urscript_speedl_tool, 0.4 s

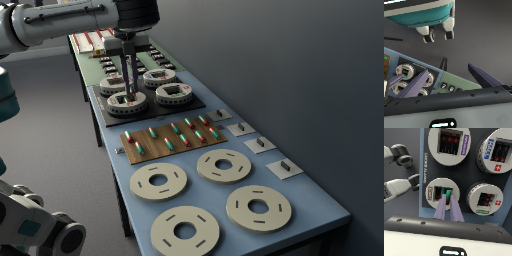R -199 416 960, 0 100 0, 93 0 38, 13. L -525 198 1094, 0 100 0, -81 0 59, 128. Base. Camera 483, -1 51 86, 100 2 0

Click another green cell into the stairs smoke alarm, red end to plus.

speedl(in_tool([-0.003, 0.001, 0.000, 0.00, 0.00, 0.00]), a=5) # right
rq_move(255) # right
speedl(in_tool([0.000, 0.000, 0.000, 0.00, 0.00, 0.00]), a=5) # left
rq_move(0) # left
set_base([0.000, 0.000, 0.000])
